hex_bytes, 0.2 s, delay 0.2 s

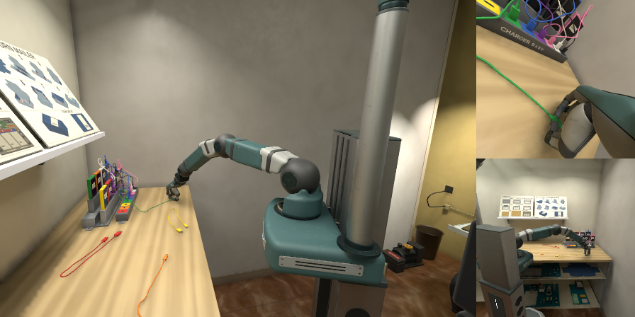R -347 506 1226, 4 99 10, -77 -3 63, 2, tips 18 35 105, 19 59 107, 6 45 63. Base. Camera 501, 1 20 98, 100 -3 0

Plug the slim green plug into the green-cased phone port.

800800800800800800FF080D8267E880D7F17F2800800800800800800
